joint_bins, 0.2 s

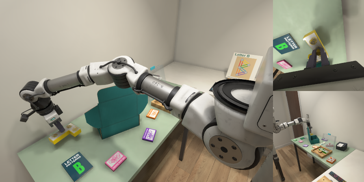R joints 10 100 -115 57 -75 85 143, 873 132 99, -4 -21 -98, 99 -17 0, 15. Torso joints 663. Base. Camera 255 317 599, 55 -67 -50, -78 -62 -2

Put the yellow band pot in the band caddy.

132 132 129 131 129 130 127 0 128 128 128 128
